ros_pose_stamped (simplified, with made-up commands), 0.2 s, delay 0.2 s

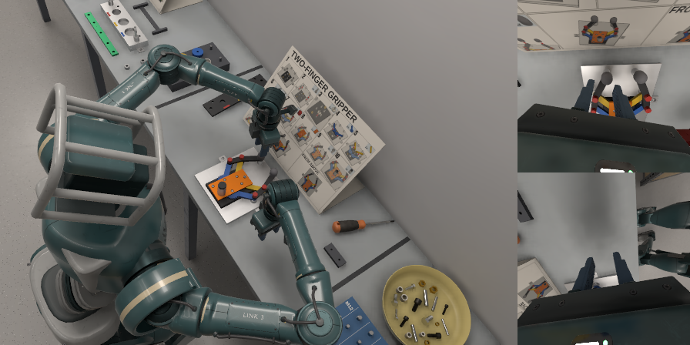R 382 -160 906, 0 0 -100, -100 0 0, 34. L 527 86 888, 0 0 -100, -26 -97 0, 34. Base. Camera -41 -488 1995, 39 38 -84, 82 -55 13
right_pose: {position: {x: 0.3815, y: -0.1601, z: 0.9059}, orientation: {x: 0.708, y: -0.706, z: -0.002, w: 0.000}}
right_gripper: {position: 0.0342}
left_pose: {position: {x: 0.5274, y: 0.0864, z: 0.8884}, orientation: {x: -0.991, y: 0.131, z: 0.001, w: 0.001}}
left_gripper: {position: 0.0343}
base: {forward: 0.0000, left: 0.0000, turn_left: 0.000}

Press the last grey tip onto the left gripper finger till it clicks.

right_pose: {position: {x: 0.3815, y: -0.1599, z: 0.9060}, orientation: {x: 0.708, y: -0.706, z: -0.002, w: 0.001}}
left_pose: {position: {x: 0.4947, y: 0.1679, z: 0.9264}, orientation: {x: -0.991, y: 0.130, z: 0.001, w: 0.001}}
left_gripper: {position: 0.0503}
